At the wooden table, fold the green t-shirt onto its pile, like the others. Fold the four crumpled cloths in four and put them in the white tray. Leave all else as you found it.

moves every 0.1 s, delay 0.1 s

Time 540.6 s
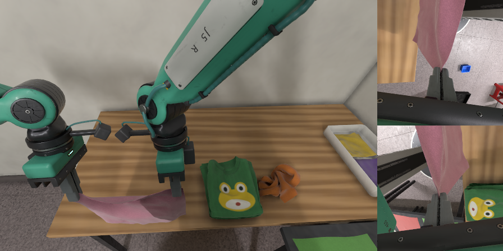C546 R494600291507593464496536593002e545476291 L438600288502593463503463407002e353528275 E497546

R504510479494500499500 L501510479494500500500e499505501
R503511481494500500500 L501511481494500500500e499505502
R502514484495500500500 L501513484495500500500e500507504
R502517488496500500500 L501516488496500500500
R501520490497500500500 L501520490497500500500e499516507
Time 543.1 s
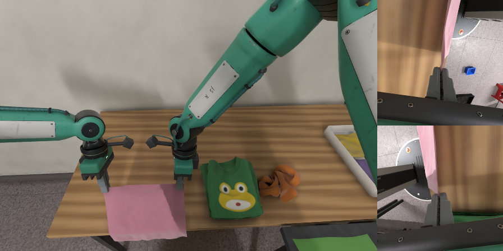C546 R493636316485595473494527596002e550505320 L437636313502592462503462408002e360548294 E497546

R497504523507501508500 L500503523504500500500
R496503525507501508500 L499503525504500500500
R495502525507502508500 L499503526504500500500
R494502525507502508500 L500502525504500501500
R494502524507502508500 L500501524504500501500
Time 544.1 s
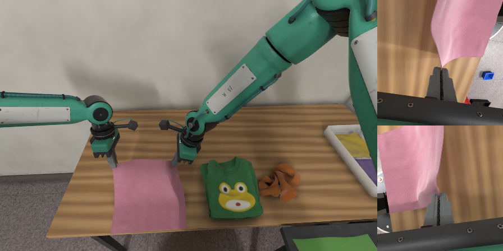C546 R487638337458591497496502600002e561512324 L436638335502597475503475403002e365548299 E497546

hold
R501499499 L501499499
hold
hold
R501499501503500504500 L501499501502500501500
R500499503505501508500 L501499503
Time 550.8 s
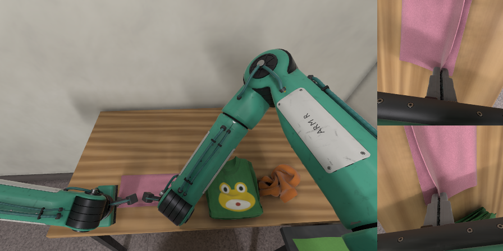C546 R495663316504588548497452588002e547555335 L438663313498588547503547412002e355576285 E497546

L501501497503500500500
R501500499
hold
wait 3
R501499499500500500510 L501499499501500500510
R501500499500500500508 L501499499501500500508
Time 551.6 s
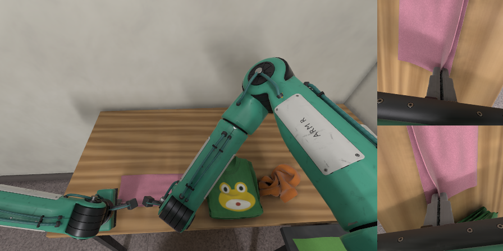C546 R495663316503587550497450587002e547557335 L438664313499587550504550413002e355577285 E497546

hold
L501499499500500500497
hold
L501499499500500500506
hold
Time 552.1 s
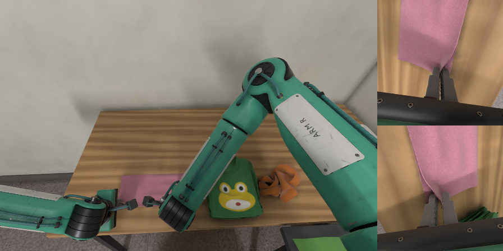C546 R495664316503587550497450587010e547558335 L439664313499586550504550414003e355577285 E497546

hold
R501499498500500500508 L500500499500500500509
hold
R501497496500500500504 L500498497498500500500
R501494494 L500494495495500500500
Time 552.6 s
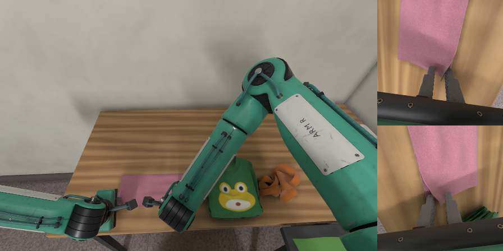C546 R495664316503587550497450587020e547558335 L438664313499587550504550413018e355577285 E497546

R501489491499500500500 L499490493493500500500
R501485488498500500500 L498486491492500500500
R502482488 L497483491492500500504
R501482490499500500500 L496482493492500500500
R501483494497503501507 L494483497493501498500
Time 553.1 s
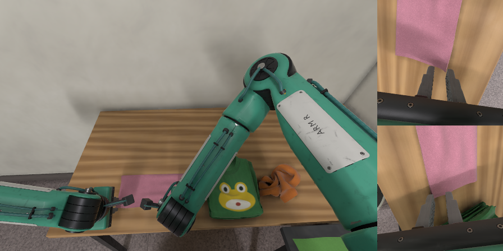C546 R495657311503588548497452588020e548553335 L437658309499592538504538408022e352570282 E497546

R500484498495510504500 L493483500494502494500
R499485501494515506505 L492483503495502491504
R497486502494517507500e519495502 L491483505496502491500
R496486504494517507505e518497501 L489482508496502491500
R495485505493517507500 L488482510496502490500
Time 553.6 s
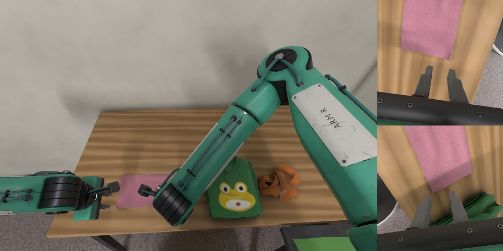C546 R494649311505592539520461590037e557551336 L432649310511595528504528404026e344561266 E497546

R494486505493516506504 L488482512496502490504
R493487506493516506500 L489482513496503490500
R492488506493517507505 L488483513496503491500
R492490506494517507500 L489484512496502491500
R492492505494516507505 L490485512497501490500
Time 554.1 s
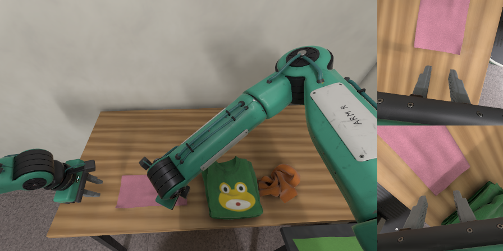C546 R490643314503597525550477583045e566552336 L426641317529594520504520402030e340557253 E497546

R492495506494516507500 L490486513498499489500
R491497506494517506505e507506500 L490486515498498488500
R489499506495518503500 L490486516498498488500
R486499507496518502506 L490486518498498488500
R484500507496517502500 L490486518499498488500
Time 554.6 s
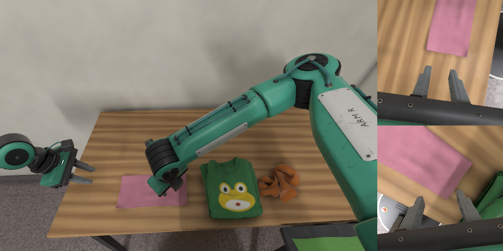C546 R485641318501599515575490565061e567556336 L420634325547586516509514401030e338558247 E497546

R483500508497517502506 L490486519499497488500
R482501508497518501500 L490487518498497488500
R481501508497518501505 L491487518498498487500
R481501508496518501500 L492488517499498487500
R482500507496518502506 L493490515499497488500
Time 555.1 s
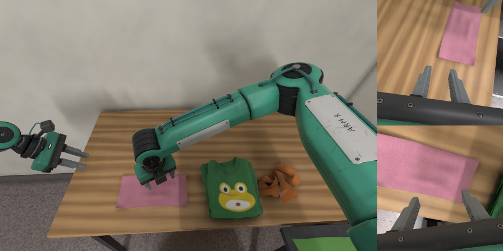C546 R475642322502600508592495538072e560562336 L415628335565574516515508401030e339558247 E497546

R485500507497518502500e488508499 L495491513499497488500
R488500505497517502506e490506499 L497493509499498488500
R492500503497517502500e494507499 L498495506499498488500
R496500501497514501500e500504500 L498497503499498491500
Re499503500 L500498501499499495500e500501504
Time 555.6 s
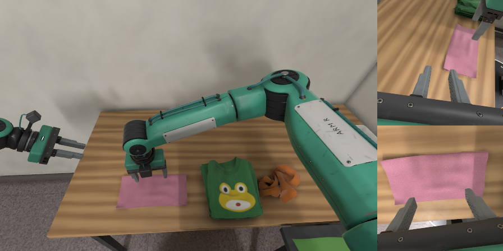C546 R468643326501600501600499507084e557565335 L412625341579559517520501402030e339560249 E497546

hold
hold
hold
hold
R501504499
R501510499
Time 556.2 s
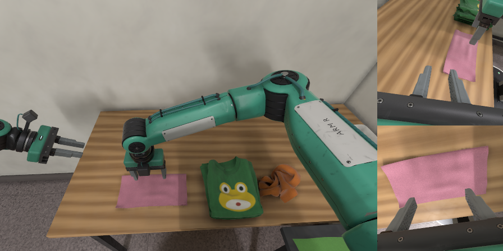C546 R468642326501600500600499504084e557565336 L412624341581557517521500402030e339559249 E497546

R500518498
R500524499
R499528499
R500529498
R500527498e494516497
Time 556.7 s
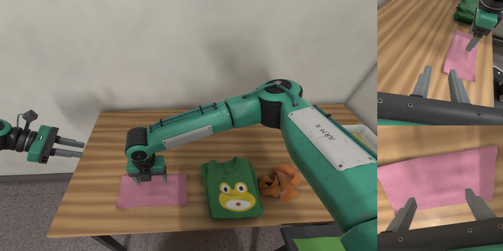C546 R467654326501600500600499505084e555573334 L412624341581557517521500402030e339559249 E497546

R500523499e495513497
R500517499e497509498
R500513499
R500510499
R500508499
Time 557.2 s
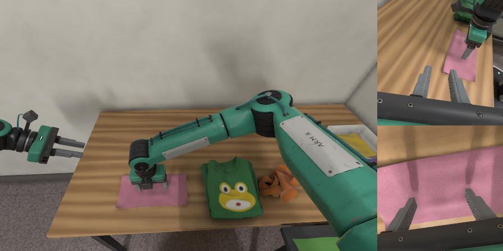C546 R467664325501600500600499504084e553578333 L412624341581557517521500402030e339559249 E497546

R501507499
R501505499
R501503499
R501503499
hold
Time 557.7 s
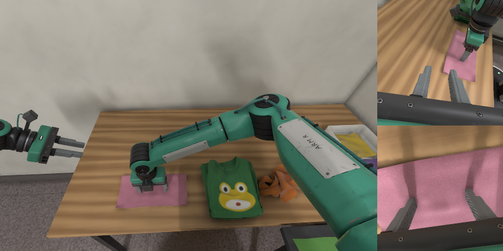C546 R467667326500600500600500504084e553580333 L412624341581557517521500402030e339559250 E497546

R501503499500500500490
R501503499500500500490
R501503499500500499490
hold
R502503499500500500510
